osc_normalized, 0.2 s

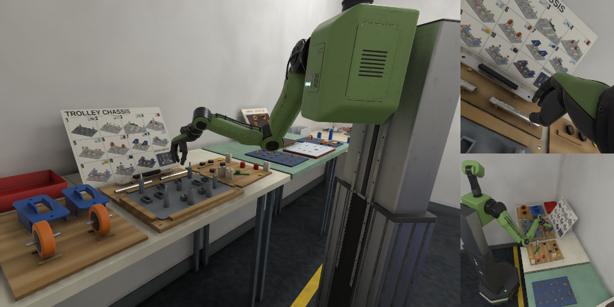R 483 -398 73, 4 -5 -100, 66 -74 6, 22, tips 15 28 125, 24 65 126, 6 65 125, -10 40 66. Base. Camera 394 612 383, -12 -96 -26, -99 10 6

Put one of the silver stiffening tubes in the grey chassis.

[0.000, -0.001, -0.015, 0.000, 0.000, 0.000, 0.53, 0.000, 0.000, 0.000, 0.000, 0.000, 0.000, 0.000, 0.000, 0.000, 0.000, 0.000, 0.000, 0.000, 0.000, 0.000]
